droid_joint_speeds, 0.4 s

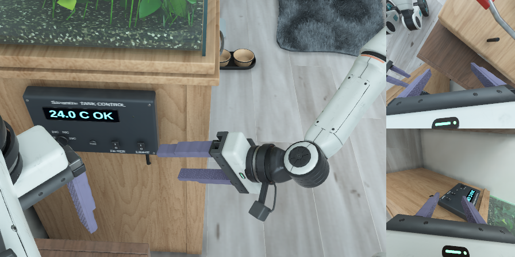R joints 97 0 -119 98 -161 61 12, 565 135 648, 81 38 -44, 33 33 89, 72. L joints -31 128 38 77 121 -97 12, 461 432 832, 0 0 -100, 0 100 0, 128. Torso joints 54. Camera 184 447 1294, 49 -46 -74, -68 -74 1

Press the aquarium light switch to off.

[0.17, 0.17, 0.10, 0.49, 0.08, 0.29, 0.03, 0.00, 0.00, 0.00, 0.00, 0.01, 0.00, 0.00, 0.00, 0.00, 0.002]
